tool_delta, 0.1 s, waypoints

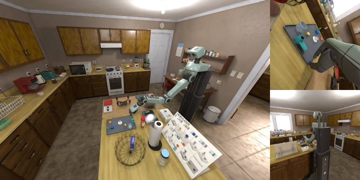R -23 849 880, -19 94 28, -87 -3 -50, 10, tips 19 35 148, 21 77 150, 8 53 90, -14 48 80. Base. Camera 1822, 1 49 87, 100 -1 0

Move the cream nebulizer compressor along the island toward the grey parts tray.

R503500508499500500499t501499500i500500500m500500500r500500500 B500500499
